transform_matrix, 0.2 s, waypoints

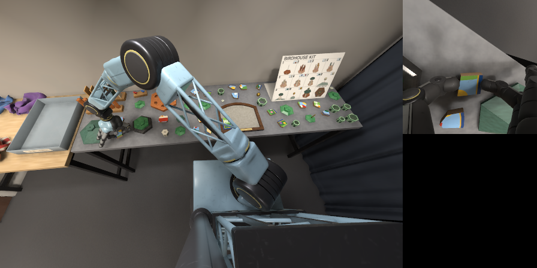R 413 726 18, -10 14 -98, -52 84 17, 37, tips 0 -31 158, 30 112 167, 0 29 160, -30 112 167. Base. Head -2 63. Camera 3 202 802, 45 -1 -89, -3 -100 0
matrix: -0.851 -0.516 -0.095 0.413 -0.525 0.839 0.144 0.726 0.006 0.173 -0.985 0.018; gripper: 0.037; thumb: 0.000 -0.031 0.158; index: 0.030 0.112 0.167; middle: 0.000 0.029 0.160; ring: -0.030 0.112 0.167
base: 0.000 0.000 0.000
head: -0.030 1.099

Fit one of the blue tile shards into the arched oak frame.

matrix: -0.851 -0.516 -0.096 0.413 -0.525 0.839 0.144 0.727 0.006 0.172 -0.985 0.031; gripper: 0.022; thumb: 0.000 -0.028 0.157; index: 0.030 0.108 0.170; middle: 0.000 0.025 0.158; ring: -0.030 0.110 0.168
head: -0.028 1.099
